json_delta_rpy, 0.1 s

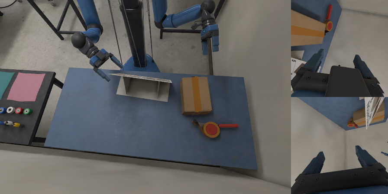R 569 27 431, 49 75 -45, -87 47 -16, 94. L 391 527 406, 86 18 -47, 45 17 88, 94. Base. Camera 921 261 1067, -34 -9 -94, -9 99 -6

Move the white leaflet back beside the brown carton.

{"done": true}
